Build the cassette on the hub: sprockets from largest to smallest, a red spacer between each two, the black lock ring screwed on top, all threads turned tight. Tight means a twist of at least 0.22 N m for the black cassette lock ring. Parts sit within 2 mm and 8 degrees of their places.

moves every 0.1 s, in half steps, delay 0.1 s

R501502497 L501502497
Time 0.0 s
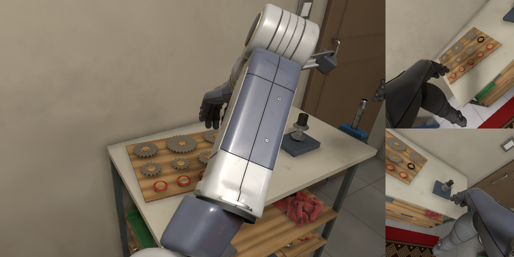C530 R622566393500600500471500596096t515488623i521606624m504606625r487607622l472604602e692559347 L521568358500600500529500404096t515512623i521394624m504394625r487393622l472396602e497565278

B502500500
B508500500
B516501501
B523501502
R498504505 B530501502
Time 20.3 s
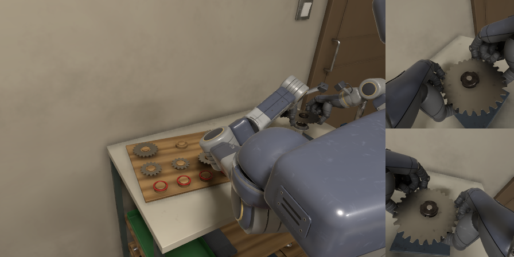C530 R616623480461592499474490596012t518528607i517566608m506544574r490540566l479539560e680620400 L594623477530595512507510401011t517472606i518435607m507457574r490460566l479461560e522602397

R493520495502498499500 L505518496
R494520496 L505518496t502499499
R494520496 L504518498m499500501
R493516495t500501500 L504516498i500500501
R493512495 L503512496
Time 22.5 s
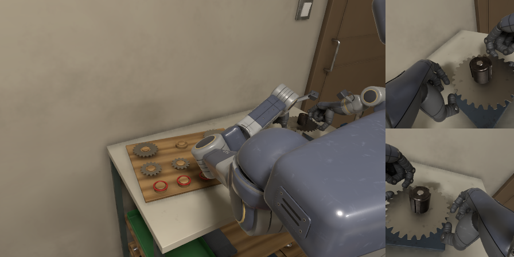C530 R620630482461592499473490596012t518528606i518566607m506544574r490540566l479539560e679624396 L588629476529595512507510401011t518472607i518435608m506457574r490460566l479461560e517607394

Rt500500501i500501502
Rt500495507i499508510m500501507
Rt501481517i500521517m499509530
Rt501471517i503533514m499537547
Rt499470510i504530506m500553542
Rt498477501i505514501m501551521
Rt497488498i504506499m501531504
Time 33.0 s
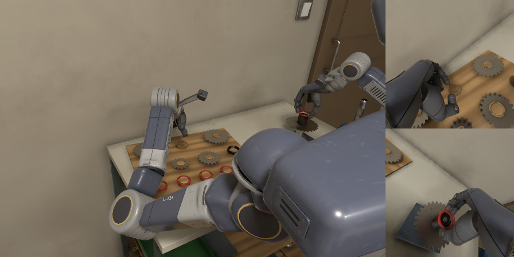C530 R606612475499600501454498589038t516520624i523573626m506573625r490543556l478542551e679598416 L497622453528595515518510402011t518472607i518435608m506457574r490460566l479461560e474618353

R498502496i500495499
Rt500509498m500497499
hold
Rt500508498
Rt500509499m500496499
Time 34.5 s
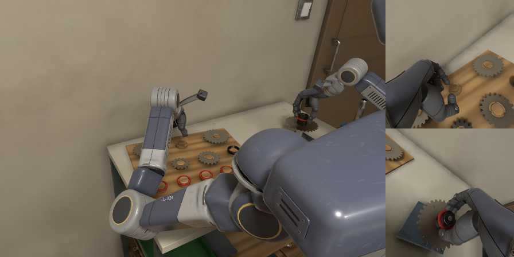C530 R606617475499600500454499589038t516519625i524573626m506572625r490543556l478542551e678601415 L497622453528595515518510402011t518472607i518435608m506457574r490460566l479461560e474618353

R501518497t500505500i500497500m500499500
R501510497t500502500i500499500m500499500r500501500
Rt500499500i500501500m500501500r500501499l500501499
Rt500498500i500502500m500502500
Rt500496500i500503500m500503500
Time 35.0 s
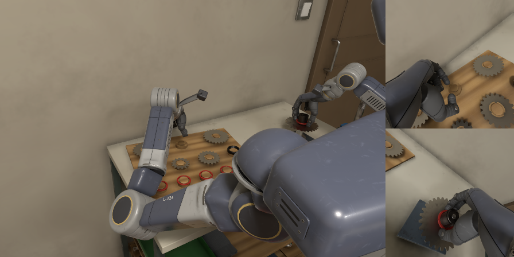C530 R606620475499600500454499589041t516518625i524574626m506574625r490543557l478542552e679604413 L497622453528595515518510402011t518472607i518435608m506457574r490460566l479461560e474618353

Rt500495500i500504500m500504500
Rt500492500i500507500m500507500r500500503l501498503
Rt500493500r500498506l500499503
Rt500497500r500499504l500499504
Rt500501500i500501500r500497504
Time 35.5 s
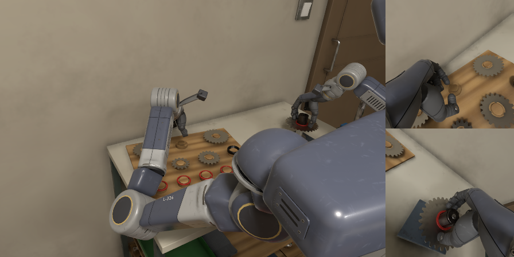C530 R606620475499600500454499589056t515510625i524582626m506581625r490542560l478541554e679604413 L497622453528595515518510402011t518472607i518435608m506457574r490460566l479461560e474618353

Rr500498504l501498504
hold
Rl501499503
Rr500501501
Rr500501501
R499500498l500500501
R499492498
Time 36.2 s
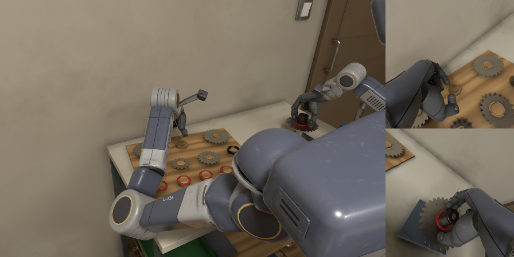C530 R606620475499600500454499589055t516512625i524582626m506582625r490540565l479539559e679604413 L497622453528595515518510402011t518472607i518435608m506457574r490460566l479461560e474618353

R500482500
R501468497e501472511
R501456497
R501456497
R499464498
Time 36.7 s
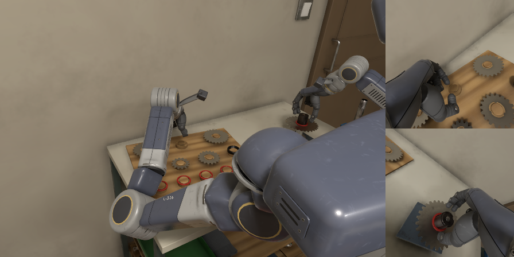C530 R606613475499600500454499589055t516512625i524582626m506582625r490540566l479539560e679599415 L497622453528595515518510402011t518472607i518435608m506457574r490460566l479461560e474617353

R499476498
R502486499
hold
hold
hold
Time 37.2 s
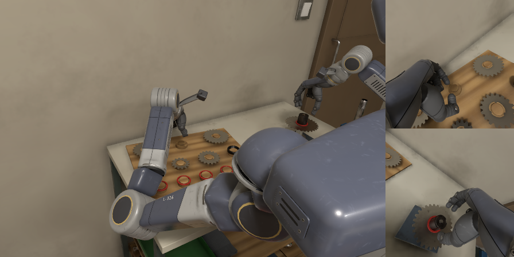C530 R606607475499600500454499589055t516512625i524582626m506582625r490540566l479539560e678595417 L497622453528595515518510402011t518472607i518435608m506457574r490460566l479461560e474617353

Rt500499500i500501500m500499500
Rt499494501i498507501m499489495
Rt499486500i495515500m499470479
Rt500480499i494520499m500465460
Rt501482497i494516497m501475457
Ri496509498m501490474
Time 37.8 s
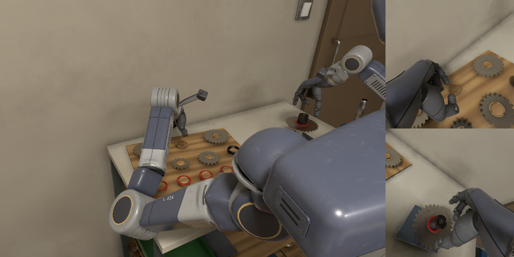C530 R606607475499600500454499589064t515495625i519600625m505548595r490540566l479539560e678595417 L497622453528595515518510402011t518472607i518435608m506457574r490460566l479461560e474617353

Rt500496499
Rm500500495
hold
R496494497t500513501i499493501 L504504503500502500500
R493486499t500511501i499488501 L508508512497504499500
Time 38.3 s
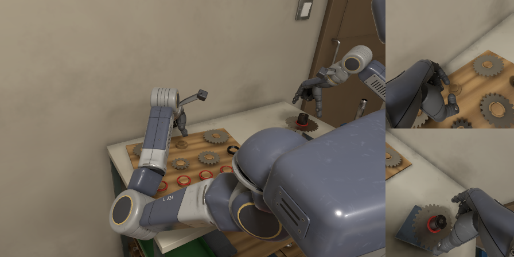C530 R606607475499600500454499589071t515488623i516605624m506544575r490540566l479539560e678595417 L497622453528595515518510402011t518472607i518435608m506457574r490460566l479461560e474617353

R475484503499496503500t500513501i500488501 L518516529495510498500
R449490509496494506500t500509496i500493499 L527524547491520495500
R427502515493490508500t500511490i500491490e455484535 L533532560486526493500
R414512519489488510500t501513483i500489485 L536534565484528494500
R411522518488486512500i501489484 L539538563489522496500
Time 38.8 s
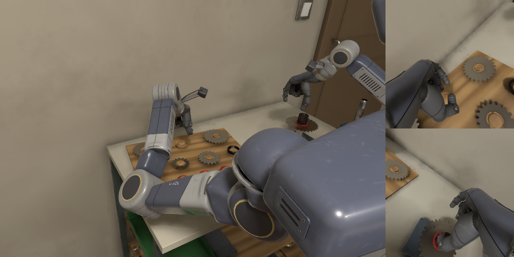C530 R593605478494600496449501586040t516509618i515585621m506544574r490540566l479539560e671592423 L504628464533594501501501400011t518472607i518435608m506457574r490460566l479461560e477613364

R413534517489486514500t501511491i502491490 L540542556496512497500
R417546516491486513500t501511497i502490496 L533546542
R418552515491484513500t501510499i501491499 L525548524
R420556514489484514500t500508500i500495500 L515542508
R421558516489486514500t500503500i500498500e439516511 L507528501
